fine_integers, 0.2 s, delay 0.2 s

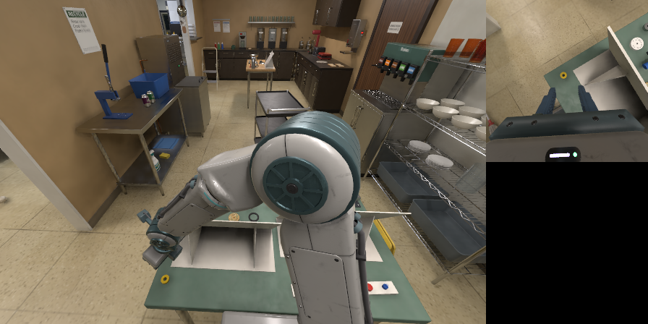R 284 411 219, 16 34 -93, 90 -44 0, 44. Base. Camera 10 155 795, 79 4 -61, 5 -100 0
28370,41112,21936,-24572,-15420,-4791,4382,0,0,0

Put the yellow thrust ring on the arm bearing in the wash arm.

27908,45011,11955,-24577,-15189,-4847,4381,-3,0,3
